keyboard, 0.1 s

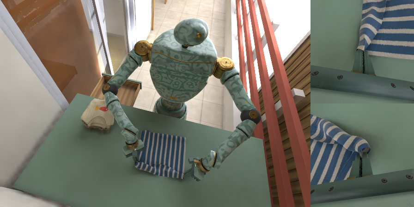R -59 980 276, 16 87 -46, -88 -9 -46, 3. L 221 983 201, -55 81 -19, 24 37 90, 2. Base. Camera 1811, 4 82 57, 100 -5 0

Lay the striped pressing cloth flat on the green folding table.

R> s1 x1 L> f1 s1 x2
